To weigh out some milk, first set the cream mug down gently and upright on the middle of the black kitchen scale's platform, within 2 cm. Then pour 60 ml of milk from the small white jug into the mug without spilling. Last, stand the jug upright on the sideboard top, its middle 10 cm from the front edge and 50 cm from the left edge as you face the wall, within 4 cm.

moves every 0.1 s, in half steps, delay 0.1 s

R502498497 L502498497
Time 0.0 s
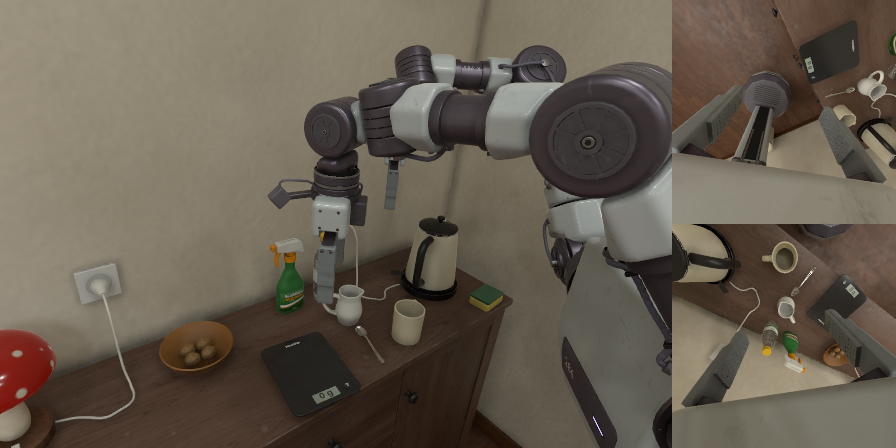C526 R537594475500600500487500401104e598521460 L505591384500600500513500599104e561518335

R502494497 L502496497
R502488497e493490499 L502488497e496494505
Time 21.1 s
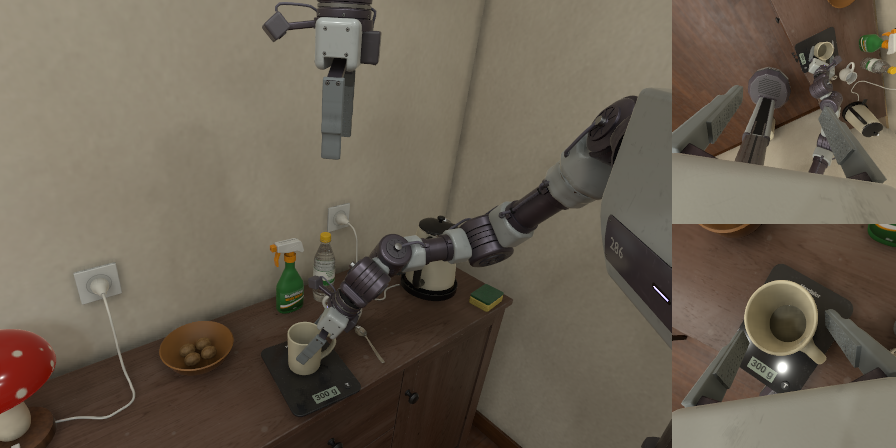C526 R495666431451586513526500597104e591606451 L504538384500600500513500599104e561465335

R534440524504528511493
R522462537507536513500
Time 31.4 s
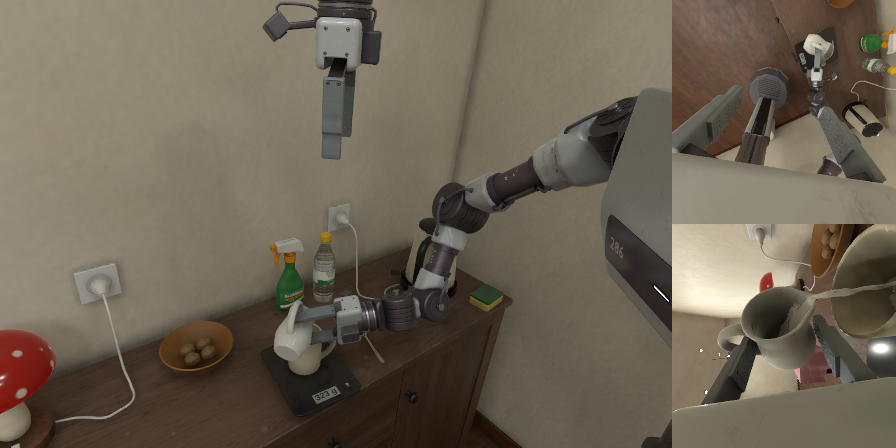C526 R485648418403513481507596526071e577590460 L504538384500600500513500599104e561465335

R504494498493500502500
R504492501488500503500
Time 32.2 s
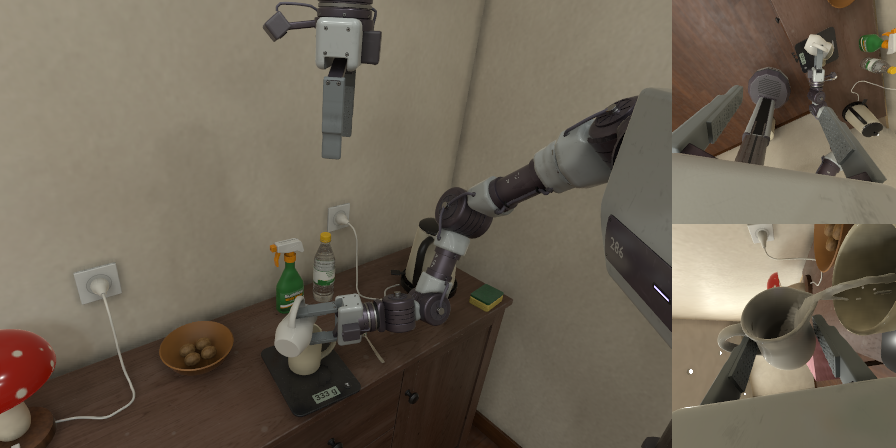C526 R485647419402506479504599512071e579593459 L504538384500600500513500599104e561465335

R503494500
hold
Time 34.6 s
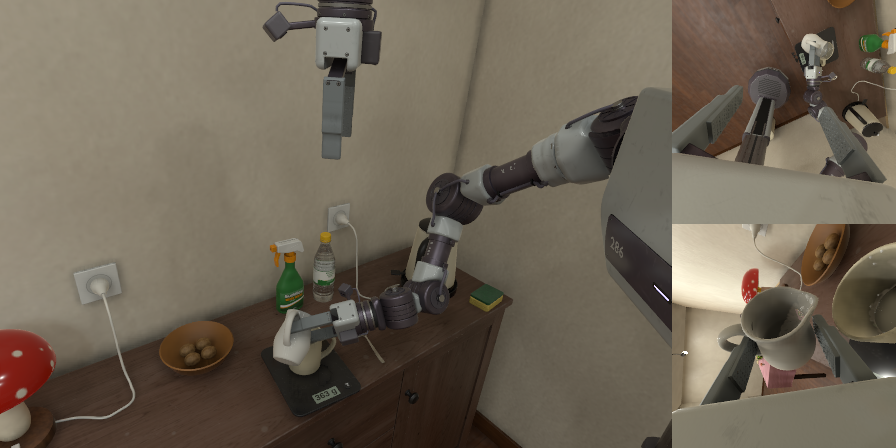C526 R484649415404526487515583553071e573586461 L504538384500600500513500599104e561464335

hold
hold
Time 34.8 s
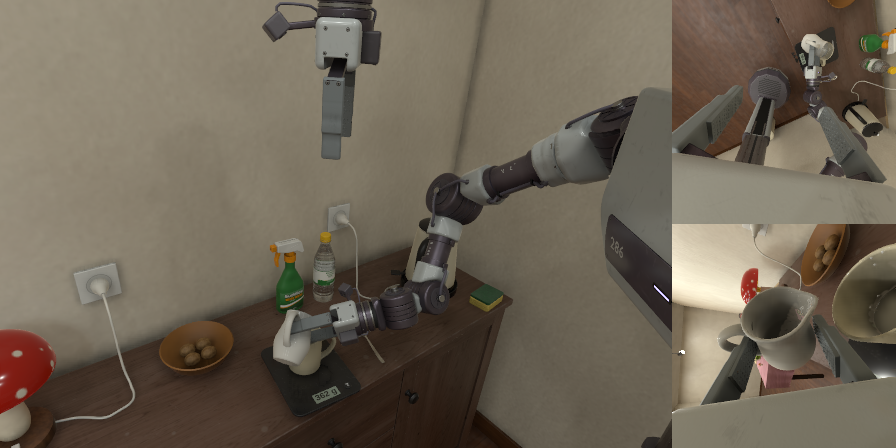C526 R484649415404526487515583554071e573586461 L504538384500600500513500599104e561464335

R501498496507500498500
R499500492514500496500
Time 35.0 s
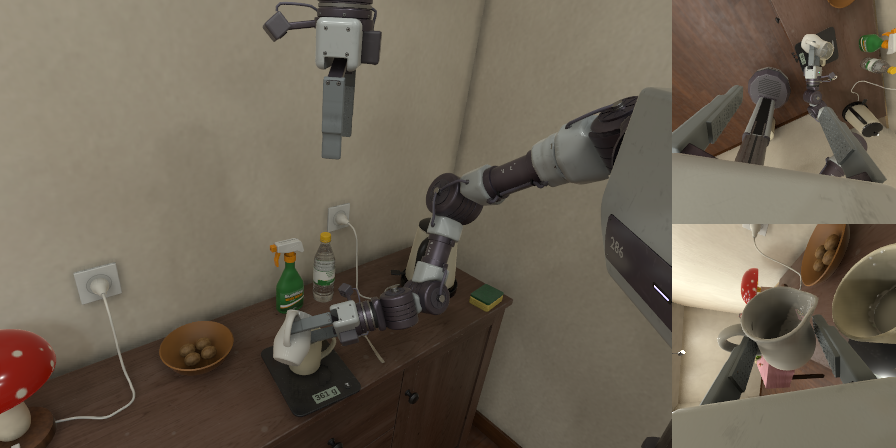C526 R484649415404526487515583554071e573586461 L504538384500600500513500599104e561464335

R499502489523500493500
R498504486529500492500
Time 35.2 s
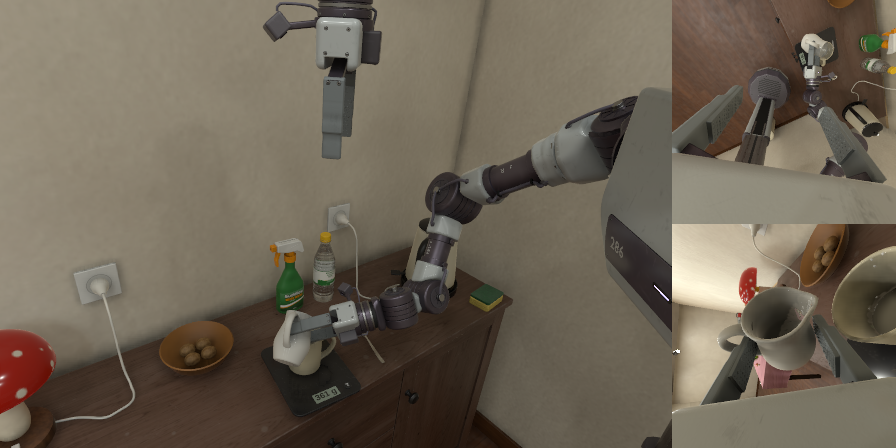C526 R484649415405528488516581557071e572585461 L504538384500600500513500599104e561464335

R499504482535500492500e471490485
R497504478537500491500
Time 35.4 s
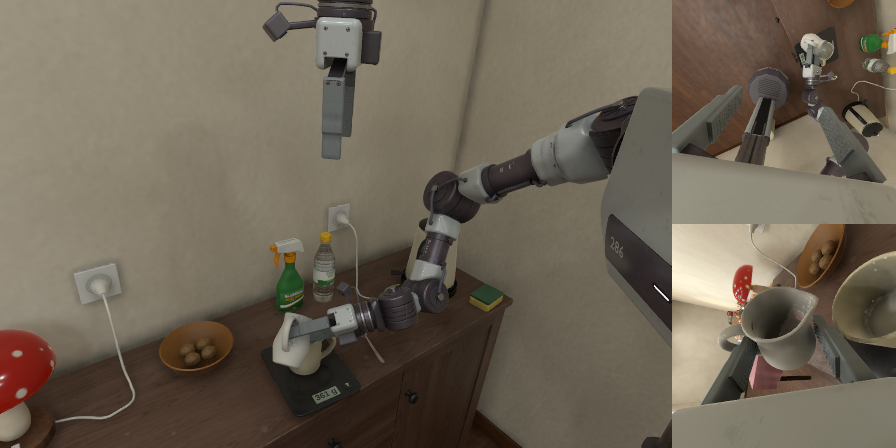C526 R484650414406532491519574564071e570585461 L504538384500600500513500599104e561464335

R495504478540500491500
R492504478540498488500
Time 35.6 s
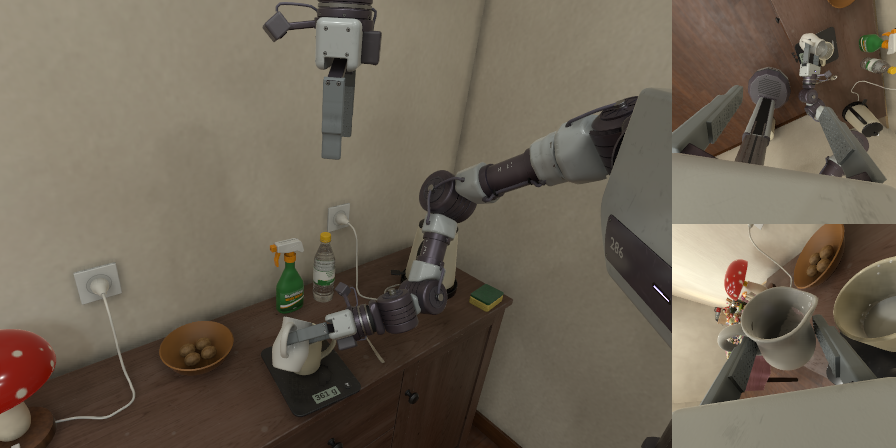C526 R483651412407535495521565573071e567584459 L504538384500600500513500599104e561465335

R485508480540498488500
R475514480540496488500
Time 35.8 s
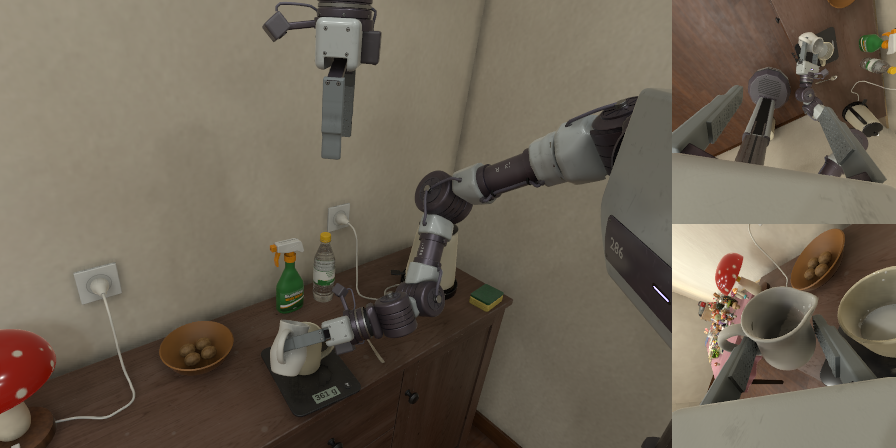C526 R482652411408539500523554581071e565583456 L504538384500600500513500599104e561465335

R460524483540496491500
R446530485540494491500
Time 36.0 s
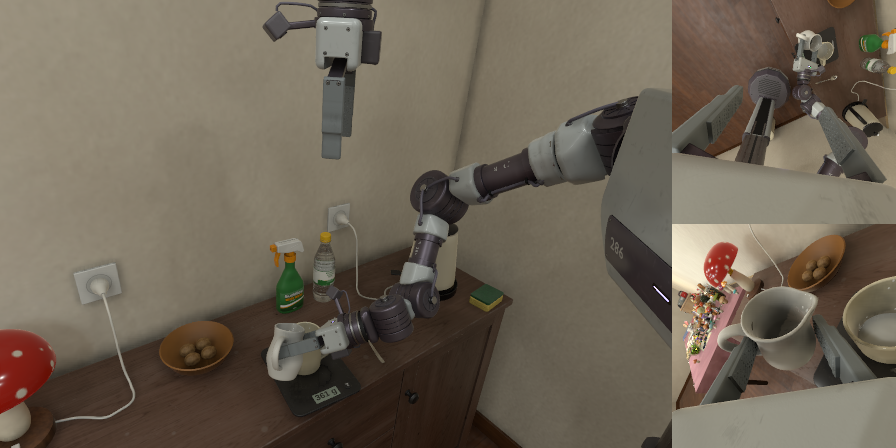C526 R480653409410543504524542588071e561583453 L504538384500600500513500599104e562465335

R433538485540492491500
R426542485537490491500
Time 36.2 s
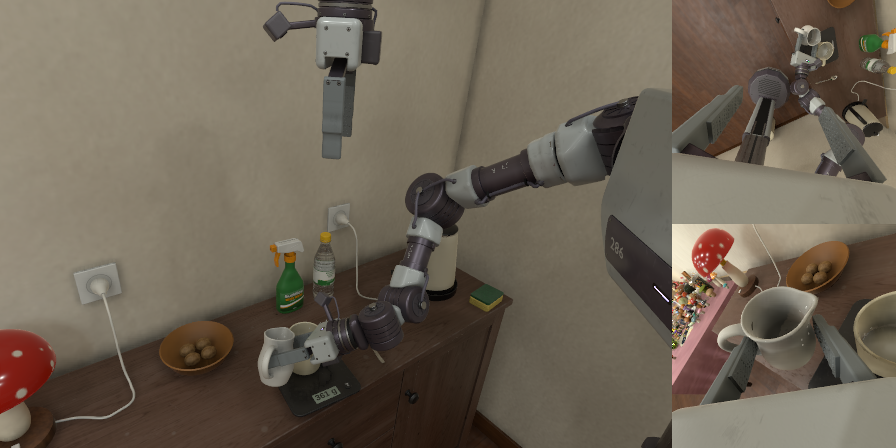C526 R475657408411544508523529593071e558583449 L504538384500600500513500599104e562465335

R424550486533490493500
R433554488528492494500
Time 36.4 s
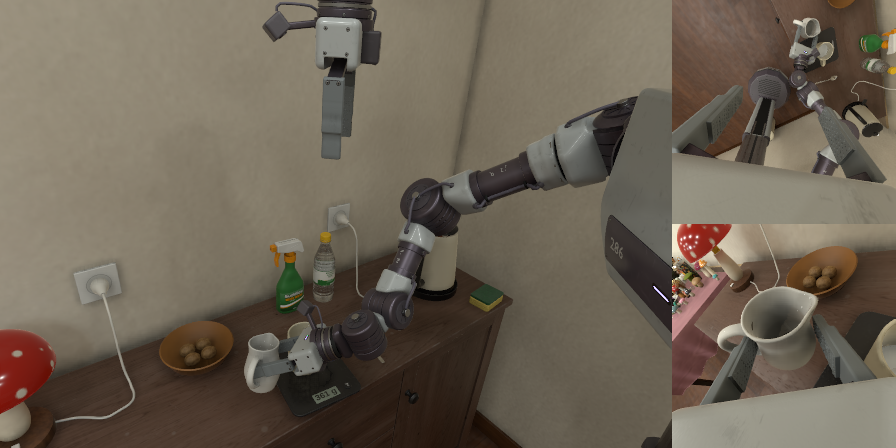C526 R467661406412546511521516597071e555585442 L504538384500600500513500599104e562465335

R453552491519494495500
R477548494512496497500
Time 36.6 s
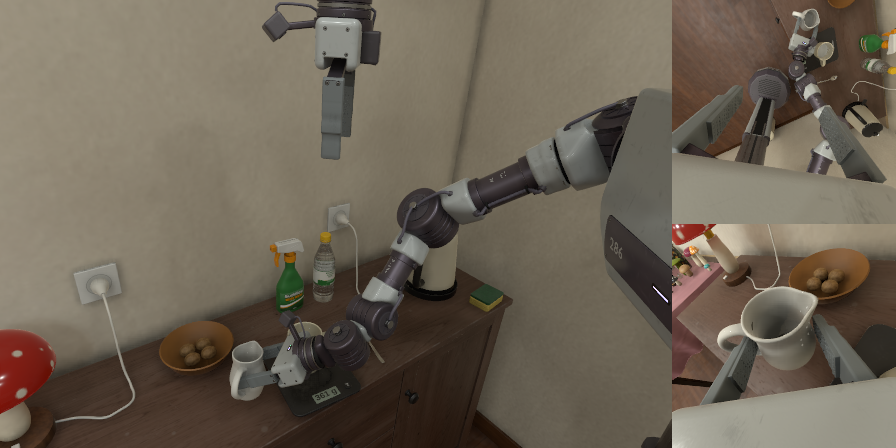C526 R460666405412546513518506598071e553588434 L504538384500600500513500599104e562465335

R494542498
R502532497
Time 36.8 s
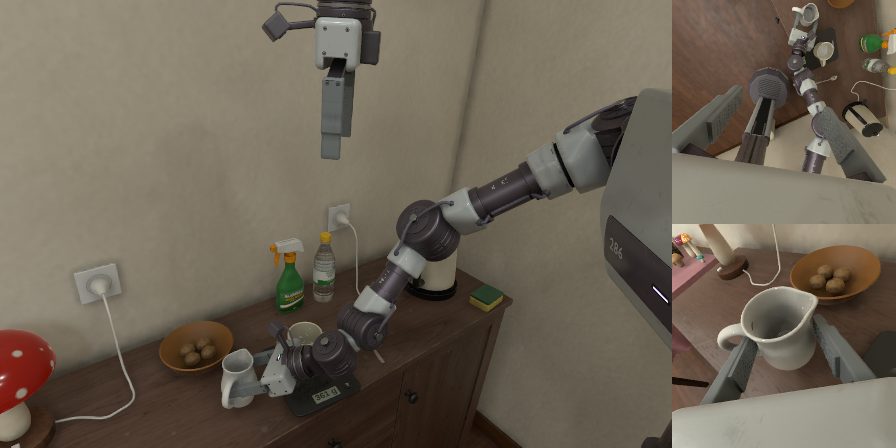C526 R456671405413547515517501599071e553591427 L504538383500600500513500599104e562465335

R504520498
R505514497
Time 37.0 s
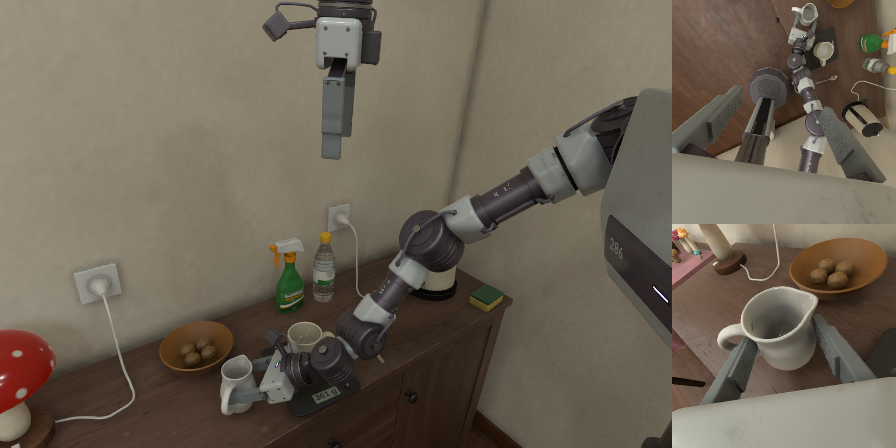C526 R456675405413547515517500599071e554593422 L504538384500600500513500599104e562465335

hold
hold
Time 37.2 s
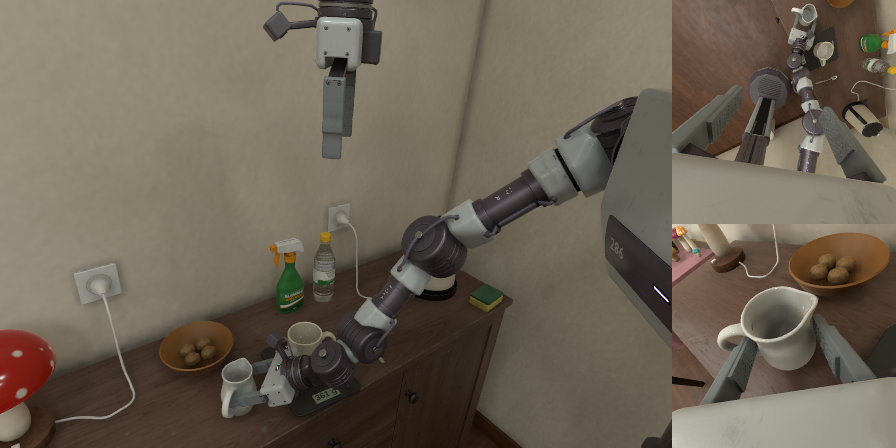C526 R456677405413547515516500599071e555595420 L505538384500600500513500599104e562465335

hold
R505500497500500500514
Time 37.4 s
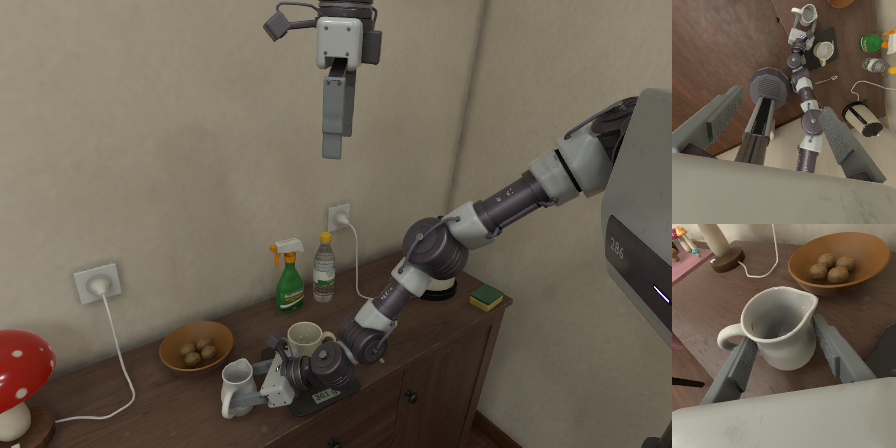C526 R456677405413546515517500599071e555595420 L505538384500600500513500599104e562465335

hold
hold
